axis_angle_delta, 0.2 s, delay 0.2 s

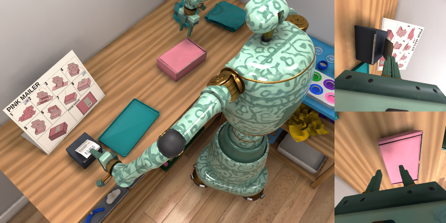R 560 -67 177, 2 17 -99, -100 1 -2, 48. L 345 724 136, 96 12 -26, 26 2 97, 0. Base. Camera -286 890 1341, 39 -38 -84, -69 -72 0

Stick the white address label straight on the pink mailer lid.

right position: 0.0 0.0 0.0
left position: 1.7 -7.8 2.0; rotation: -0.04 0.46 -0.88 0.9
base: 0.0 0.0 0.0
